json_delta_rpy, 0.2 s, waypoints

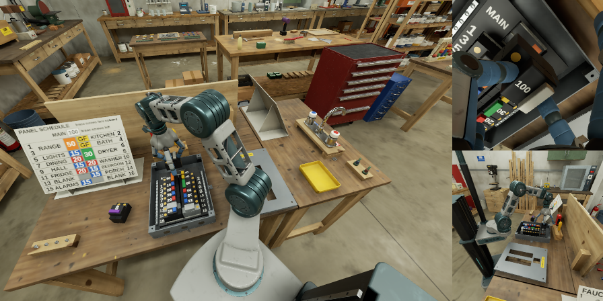R 559 -73 164, -4 -7 -100, -44 -90 8, 34, tips 0 -27 155, 97 0 156, 0 26 156, -97 0 156. Base. Head -43 46. Camera -1 108 752, 51 -48 -72, -68 -73 0

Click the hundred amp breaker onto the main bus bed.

{"arm": {"position": {"x": -1.2, "y": -4.3, "z": -23.1}, "rotation": {"roll": 0.0, "pitch": 0.0, "yaw": -1.0}, "grip": 0.12, "thumb": {"thumb_x": 0.0, "thumb_y": 15.9, "thumb_z": -7.0}, "index": {"index_x": 0.1, "index_y": 0.0, "index_z": -0.1}, "middle": {"middle_x": 0.0, "middle_y": -25.2, "middle_z": -13.1}, "ring": {"ring_x": -0.2, "ring_y": 0.0, "ring_z": -0.3}}, "base": {"forward": -0.1, "left": 0.0, "turn_left": 0.0}, "head": {"pan": 0.1, "tilt": 0.0}}
